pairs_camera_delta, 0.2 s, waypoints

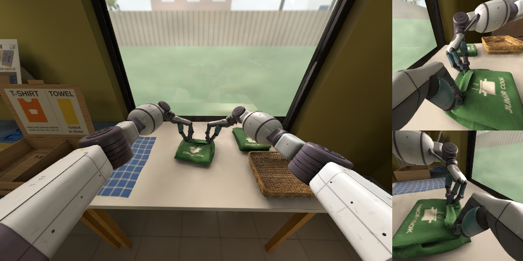R 85 61 857, -36 92 17, -79 -40 46, 0, tips 21 48 155, 25 66 155, 5 60 154. L -52 52 871, 22 95 21, -91 28 -30, 0, tips 18 -44 154, 26 -61 154, 7 -62 155. Base. Head 0 35. Camera 582, 0 -82 -57

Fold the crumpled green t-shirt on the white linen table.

R: position x=+1 y=+3 z=+3 rotation rx=-1.5 ry=+0.0 rz=-0.1 thumb thumb_x=+3 thumb_y=+32 thumb_z=-13 index index_x=+4 index_y=-20 index_z=-8 middle middle_x=+2 middle_y=-8 middle_z=-4 | L: position x=+1 y=+3 z=+3 rotation rx=-1.2 ry=-0.6 rz=+0.1 grip=+1 thumb thumb_x=+6 thumb_y=-30 thumb_z=-11 index index_x=+3 index_y=+16 index_z=-7 middle middle_x=+0 middle_y=+10 middle_z=-5 | base forward=+0 left=+0 turn_left=+0.0
